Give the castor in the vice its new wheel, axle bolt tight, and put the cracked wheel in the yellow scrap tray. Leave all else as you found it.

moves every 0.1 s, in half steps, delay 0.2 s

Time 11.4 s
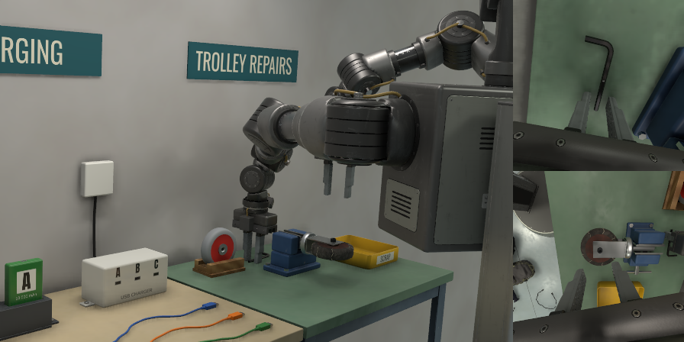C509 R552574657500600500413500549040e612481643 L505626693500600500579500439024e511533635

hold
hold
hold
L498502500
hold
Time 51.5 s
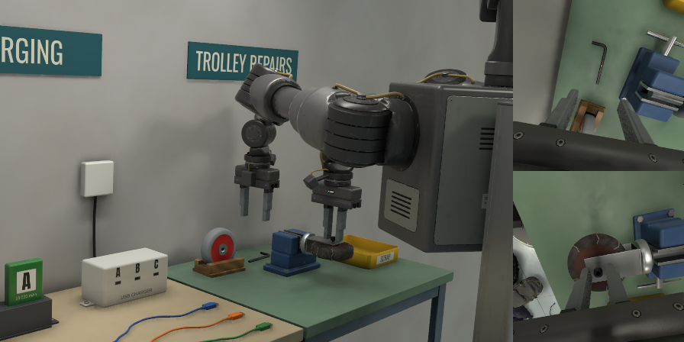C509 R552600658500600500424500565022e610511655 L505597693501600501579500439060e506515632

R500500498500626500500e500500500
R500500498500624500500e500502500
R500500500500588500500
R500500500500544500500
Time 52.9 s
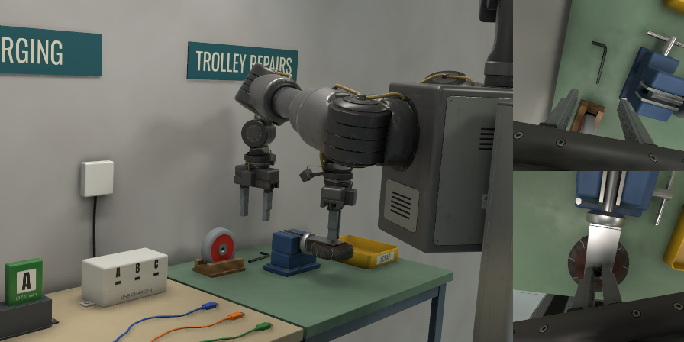C509 R552600658500600500536500593012e610512655 L505597693501600501579500439060e506515632

R500500500500384500500
R500500500500376500500
R500500500500374500500e494464485
R500500500500374500500e494472487
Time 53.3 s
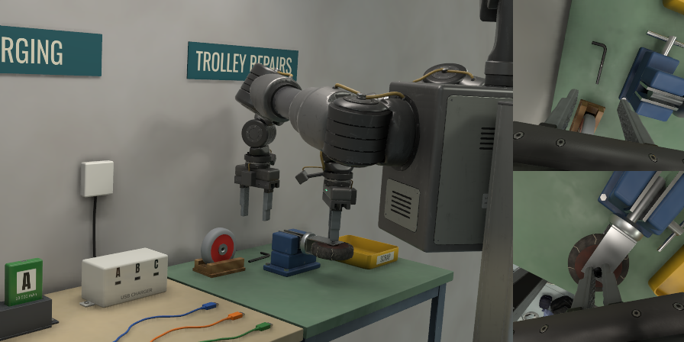C509 R552600658500600500482500598012e609509654 L505597693501600501579500439060e506515632

R500500500500374500500e495484491
R500500500500374500500e497494495
R500500500500374500500e498498498
R500500500500374500500e500502500
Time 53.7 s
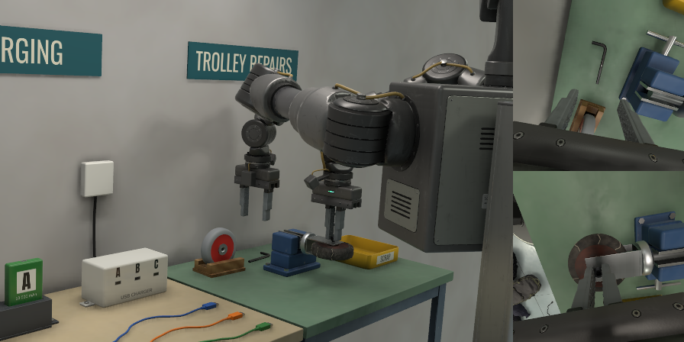C509 R552600658500600500416500554012e608504652 L505597693501600501579500439060e506515632

R500500500500374500500e500506502
R500500500500374500500e502504502
R500500500500374500500e500500500
R500500500500372500500e500500500
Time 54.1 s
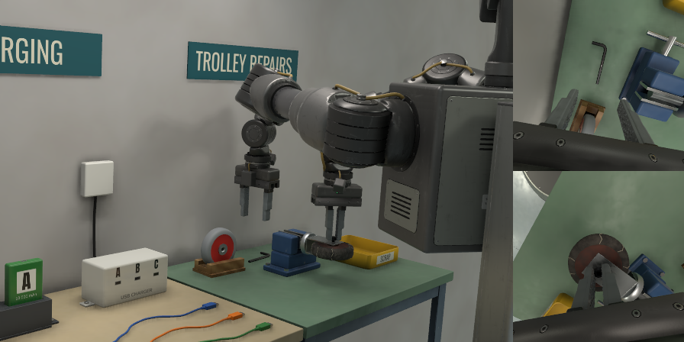C509 R552600658500600500403500474012e608504652 L505597693501600501579500439060e506515632

R500500500500372500500e500500500
R500500500500372500500e504500503
R500500500500374500500e500500500
R500500500500374500500e500500500
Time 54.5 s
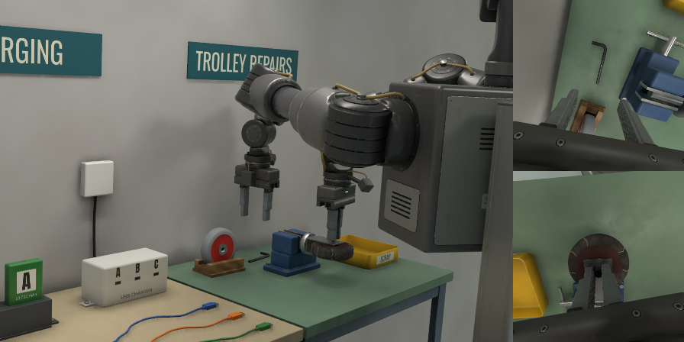C509 R552600658500600500454500411012e608504652 L505597693501600501579500439060e506515632

R500500500500372500500e500500500
R498500500500372500500e502498500
R498500500500374500500e502498500
R500500500500374500500e500500500
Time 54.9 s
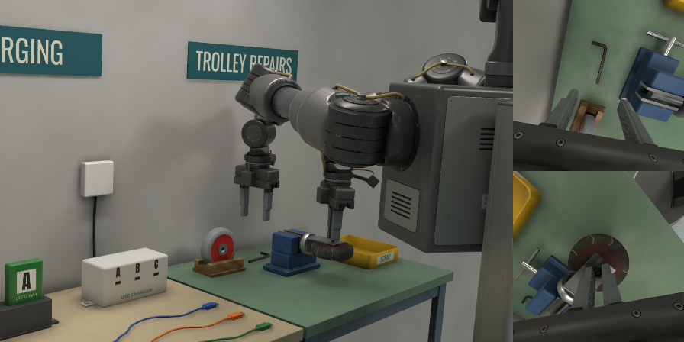C509 R552600658500600500535500406012e608504652 L505597693501600501579500439060e506515632

R500500500500372500500
R500500500500376500500
R500498500500410500500
R500496500500456500500
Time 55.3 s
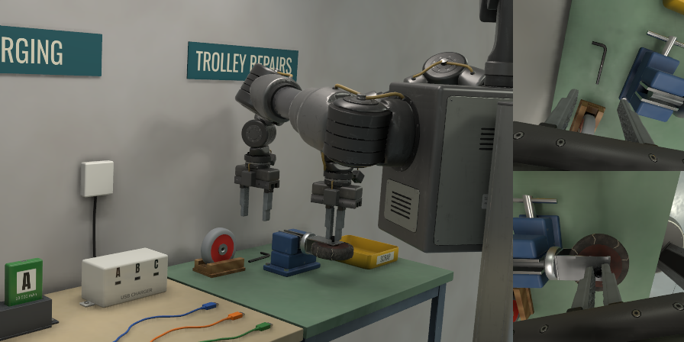C509 R552600658500600500593500463012e608503651 L505597693501600501579500439060e506515632

R500496500
R500496500
R500496500
R500496500500500500500
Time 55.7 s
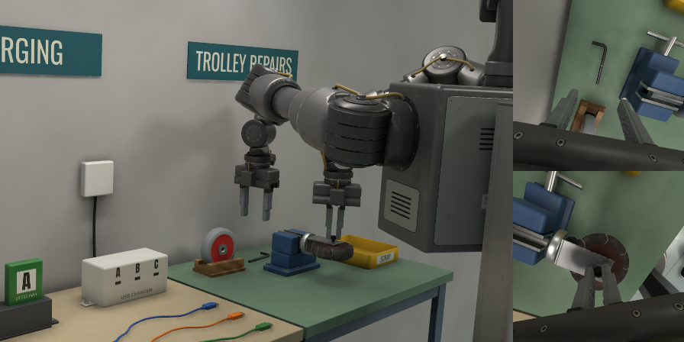C509 R552599658500600500600500491012e608500650 L505597693501600501579500439060e506515632

hold
hold
hold
R500494500 L507496495502508500540
R500484498 L516492486504520501540
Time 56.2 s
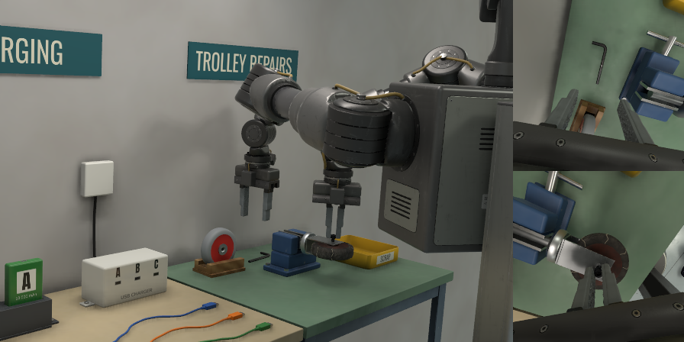C509 R552599658500600500600500491012e608499650 L505597693501600501579500439060e506515632

R500470498 L528486474506538503540
R502458498 L538482464508552503540
R504448501 L545478459509562506532
R511442506500502500500 L550478455509566506500
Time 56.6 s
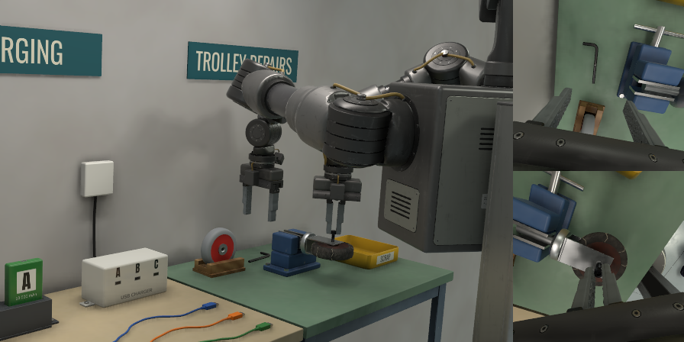C509 R552595658500600500600500491012e608497649 L509596690500600503568502426085e501512630

R528442517500506500500 L552482456509568508500
R550446528500510500500 L552486456509566509500e479468478
R574452542498514500500 L552490456509566509500e487468482
R591460551498516500500 L554490454506566511500
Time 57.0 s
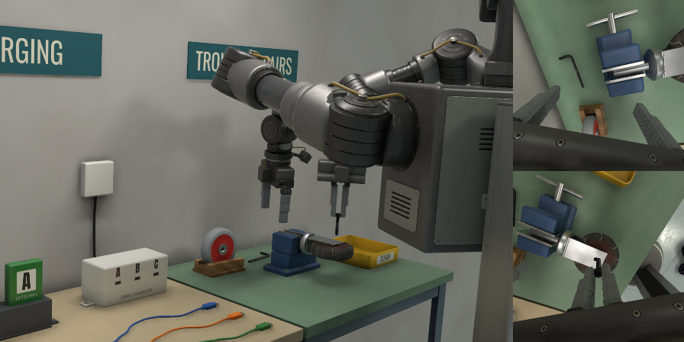C509 R555585660500600501599500489012e612490649 L518592682498599510530510405110e493506623

R598462556500518500500 L552490454506566511500
R600462557500520500500 L552488454508566513500
R599462554500520498500 L550488453508566513500
R599462554500520498500 L550486455506566515500
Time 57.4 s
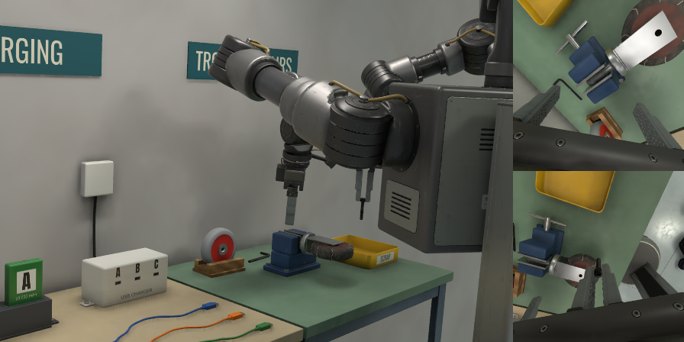C509 R572577670499600500598501478012e627483655 L528590673496599517486516402110e491501621

R598462556500518498500 L549484457506564515500
R598462556500518500500 L550484455505562517500
R598462556500518500500 L550484455505562517500e528468504
R597462554500518500500 L550484455505564519500e535466508
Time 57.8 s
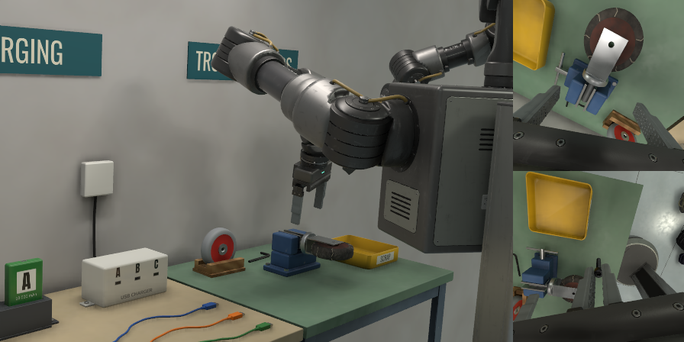C509 R590570681500600500594500466012e644477660 L537587665495597523445517418110e492496620

R595462554500518500500 L548484455505564519500e539466508
R587466549500518500500 L549486457505562521500
R571474540500514498500 L545492463505556521500
R548482528500510498500 L539504470503550519500
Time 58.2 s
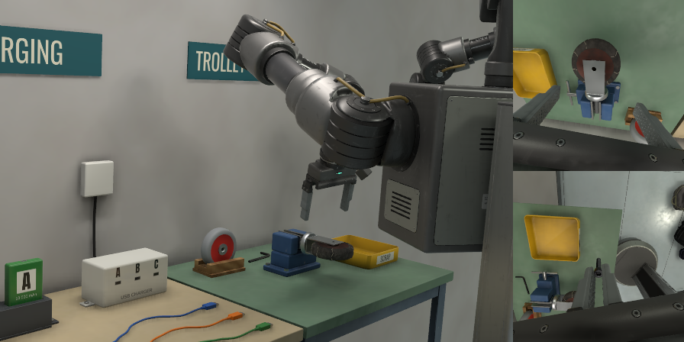C509 R608563691499600500589501455012e660473660 L546584656494595529415510449110e498490621

R524492514 L525528486502536512500
L512554504501522506500
R498498502 L499574520
L494580527
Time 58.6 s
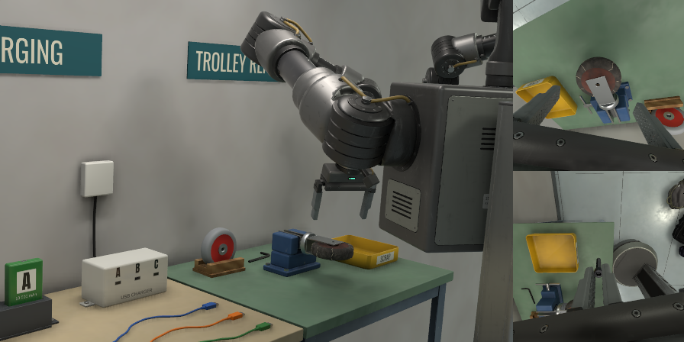C509 R617559696500600500587500450012e666472660 L553587652493594533403501477110e507488625

L494574527500500500500
L496562522
L497548516e504538511
L496540513502500500500
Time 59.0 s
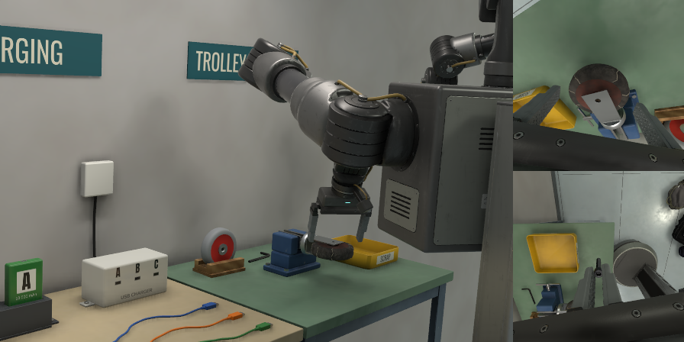C509 R617559696500600500587500450012e666472660 L552601657493594533402500479110e507501630

L496530510
L499520508
L499510504
L500504500500500500460
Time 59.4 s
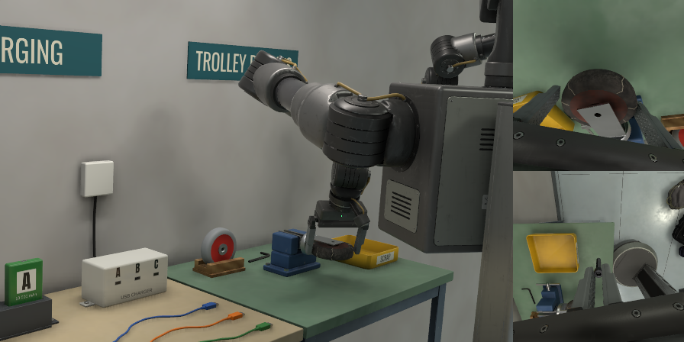C509 R617559696500600500587500450012e666472660 L552608659493594534402500479110e507508632

L500500498500500500460
L500498500500500500460
L500498500500500500490
L500498500500500500490
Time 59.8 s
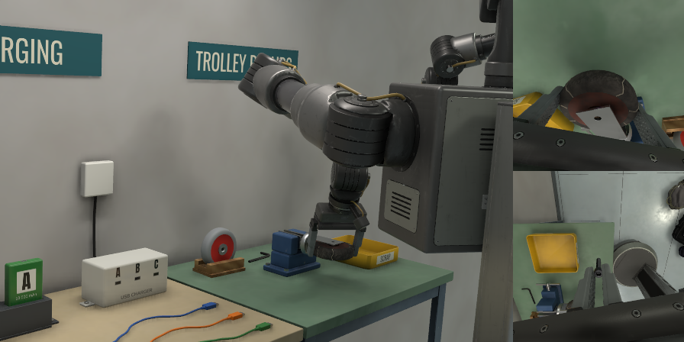C509 R617559696500600500587500450012e666472660 L552609659493594534402500479100e507509632

L500498500500500500490
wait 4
L505498495
L510498487
L518498479
L523498471
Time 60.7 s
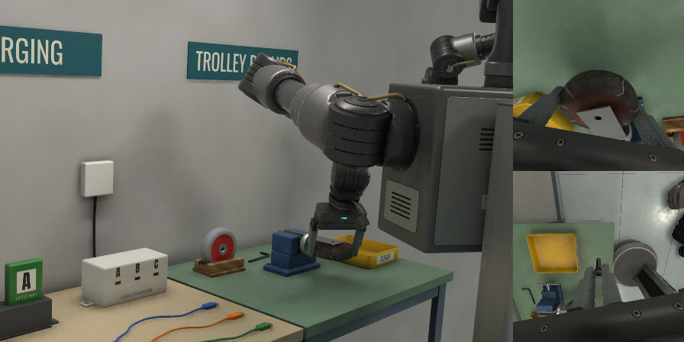C509 R617559696500600500587500450012e666472660 L552609659493594534402500479099e507509632

L528498462
L533498457
L541498448
L547496447500502500500
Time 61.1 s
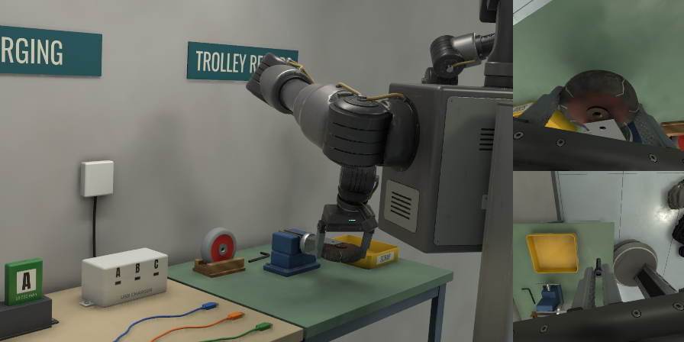C509 R617559696500600500587500450012e666472660 L556609654493594534402500479099e511509633

L544484465498510502500
L537468496496520501500
L528448537494534501500e482456485
L521438572494542499500
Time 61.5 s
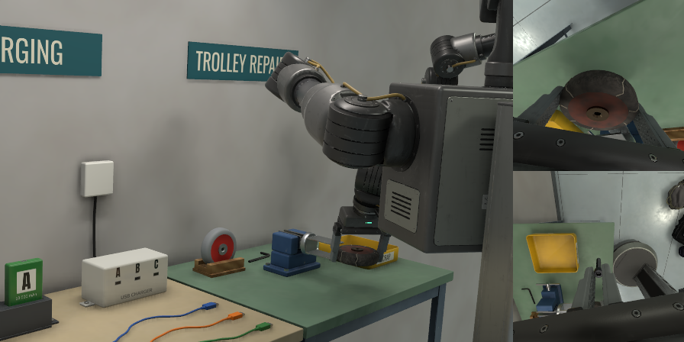C509 R617559696500600500587500450012e666472660 L565607646494594534402499483099e521508636

L519444596494548499500
L517460606494550499500
L520478615496552499500
L521490619498552498500
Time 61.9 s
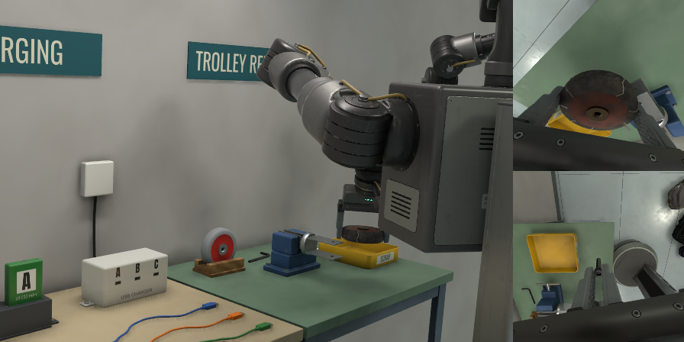C509 R617559696500600500587500450012e666472660 L569598656501595530400499506099e516501633

L521498619500552498500e518518511
L519500619503552496500e532514513
L519506619505552497500
L518516612505550497500
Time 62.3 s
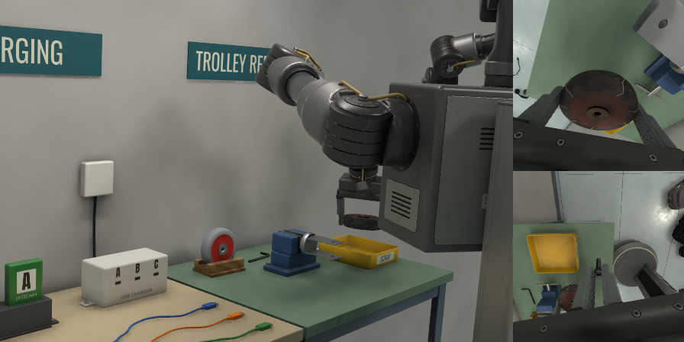C509 R617559696500600500587500450012e666472660 L573596681513596525410501543099e516503634

L520536604505550497500
L517554598505550497500
L515568581507544497500
L511566567507536497500
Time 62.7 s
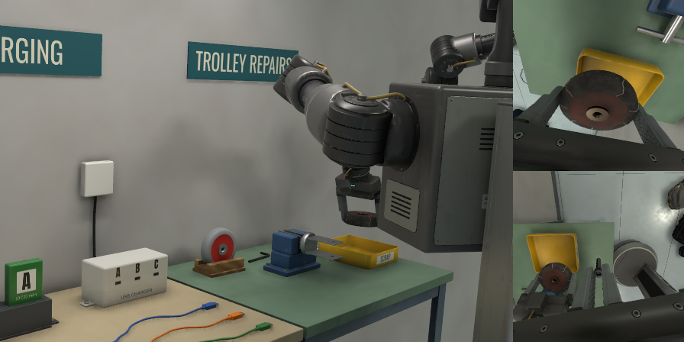C509 R617559696500600500587500450012e666472660 L576598700522595522426502567099e526509638

L509552542506524499500
L505532521504514499500
L503516507
hold
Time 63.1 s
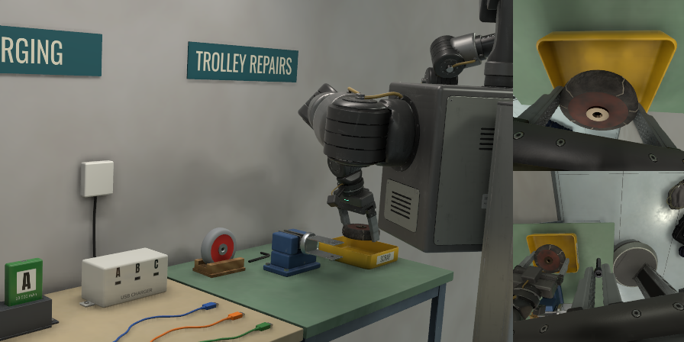C509 R617559696500600500587500450012e666472660 L578610714529594518445501583099e541524641

hold
hold
hold
L498508498
L496520499
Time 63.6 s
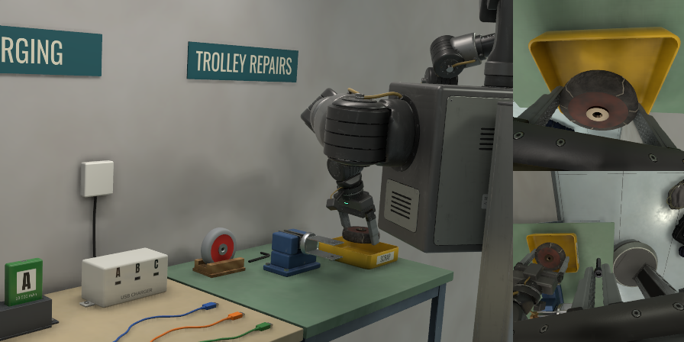C509 R617559696500600500587500450012e666472660 L578612715530594518447500585099e543526641

L494540499
L496550499e517552497
L498546500e519548497
L500534500e517536497
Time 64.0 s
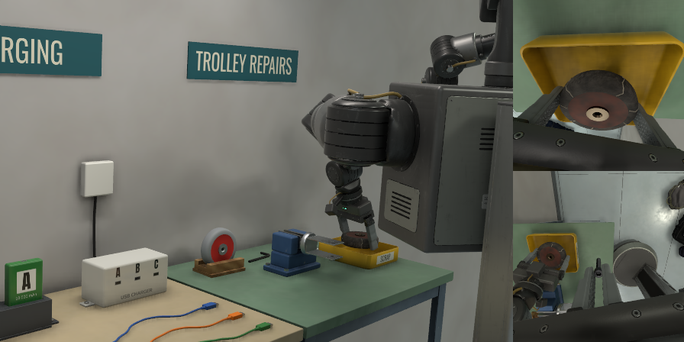C509 R617559696500600500587500450012e666472660 L578616715530594518447500585099e543529641

L500520500e510518500
L500512498e506512501
Le504506501
L498500500500500500510
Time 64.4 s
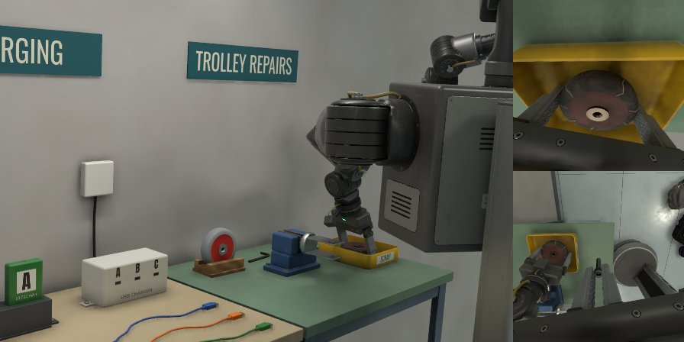C509 R617559696500600500587500450012e666472660 L578624715530594518447500585099e546537640

L500500500500500500508
hold
hold
hold
